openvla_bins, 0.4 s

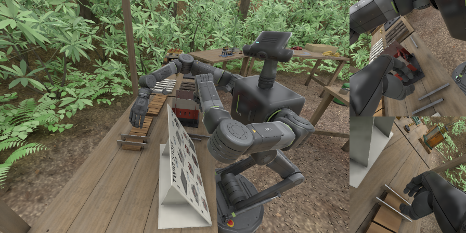R -177 39 838, -21 83 51, -8 50 -86, 25, tips 15 26 124, 21 67 126, 4 67 125, -12 67 122, -27 69 109. L 147 -42 858, -3 80 59, -17 58 -80, 13, tips 15 -33 124, 23 -60 125, 6 -61 126, -10 -40 66, -22 -39 59. Base. Camera 644, 4 -83 -56

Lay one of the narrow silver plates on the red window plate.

105 160 118 130 129 134 66 128 128 128 128 128 128 128 128 128 128 128 128 128 128 128 128 128 127 128 128 128 33 128 128 128 128 128 128 128 128 128 128 128 128 128 128 128 128 128 128
